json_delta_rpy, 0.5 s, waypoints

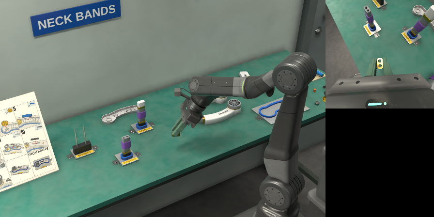R 453 179 900, 25 48 -84, 89 -46 0, 17. Base. Camera -733 936 1974, 71 -42 -57, -51 -86 0

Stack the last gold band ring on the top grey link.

{"arm": {"position": {"x": 38.0, "y": 118.7, "z": 31.1}, "rotation": {"roll": 0.1, "pitch": 0.1, "yaw": 17.0}, "grip": 0.00}, "base": {"forward": 0.0, "left": 0.1, "turn_left": 0.0}}
